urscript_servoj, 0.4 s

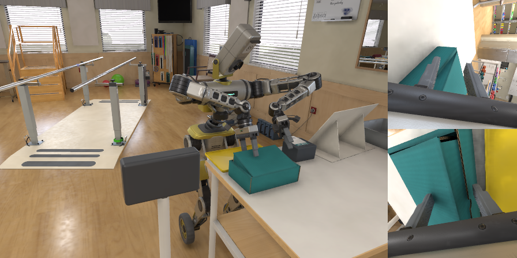R joints 113 24 -115 113 77 -65 -1, 458 -58 897, 43 3 -90, -90 -5 -43, 70. L joints 112 46 -125 134 22 -64 -6, 479 133 929, 84 -16 -51, 41 -42 81, 43. Torso joints 329. Base. Camera 1340 -657 1399, -88 33 -35, 35 94 1
servoj([1.9759, 0.4271, -2.0084, 1.9744, 1.3491, -1.1379, -0.0253]) # right
rq_move(93) # right
servoj([1.9568, 0.8026, -2.1870, 2.3432, 0.3849, -1.1208, -0.1040]) # left
rq_move(154) # left
set_torso([0.329])
set_base([0.000, 0.000, 0.0000])

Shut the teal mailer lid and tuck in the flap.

servoj([1.9453, 0.4109, -2.0564, 1.9917, 1.2894, -1.1019, 0.0313]) # right
rq_move(94) # right
servoj([1.9908, 0.9503, -2.1767, 2.3922, 0.4844, -1.0697, -0.0782]) # left
rq_move(175) # left
set_base([0.000, 0.000, -0.0001])
